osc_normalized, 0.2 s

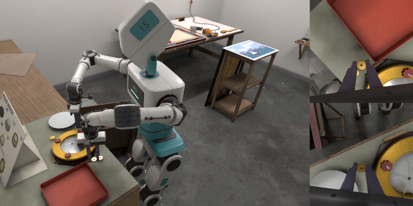R 422 -214 59, 0 0 -100, 32 95 0, 25. L 406 99 69, 0 0 -100, 96 -26 0, 26. Base. Camera 533 902 969, -41 -72 -56, -89 45 7

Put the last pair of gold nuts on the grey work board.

[0.003, -0.007, -0.113, 0.000, 0.003, -0.434, 1.00, -0.049, 0.032, -0.146, 0.005, 0.003, -0.182, 1.00, 0.000, 0.000, 0.000]
